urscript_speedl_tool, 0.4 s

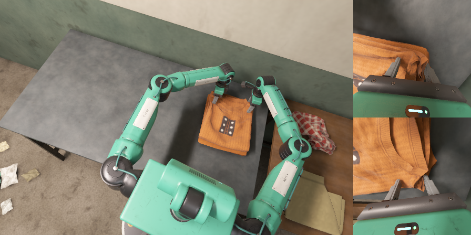R 516 1111 608, -4 99 -12, 25 13 96, 59. L 319 1113 661, -4 99 -13, 25 14 96, 60. Base. Camera 1175, 7 90 42, 100 -8 0

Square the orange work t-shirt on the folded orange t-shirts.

speedl(in_tool([0.000, 0.009, -0.006, -0.25, 0.01, 0.00]), a=5) # right
rq_move(68) # right
speedl(in_tool([-0.001, 0.009, -0.004, -0.27, 0.00, 0.01]), a=5) # left
rq_move(69) # left
set_base([0.000, 0.000, 0.000])
